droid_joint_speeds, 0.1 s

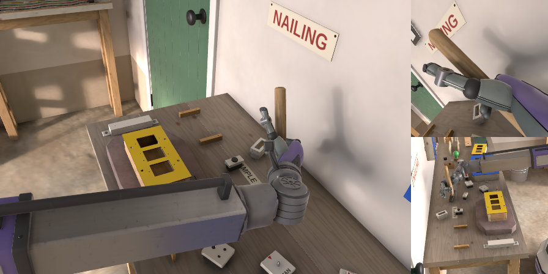R joints 8 83 275 77 -60 -16, 897 98 109, -3 93 -36, 100 6 6, 0, tips 117 14 61, 19 29 83, 5 30 92, -13 74 120, -32 68 107. Torso joints 574. Base. Camera 481 -378 601, 37 70 -62, 90 -44 3

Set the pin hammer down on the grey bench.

[0.02, 0.01, -0.001, -0.02, -0.06, 0.13, 1.00, 0.003, -0.009, -0.021, 0.000, 0.000, 0.000, 0.000, 0.000, 0.000, 0.000, 0.000, 0.000, -0.006, -0.015, -0.001, 0.000, 0.000, 0.000, 0.00]
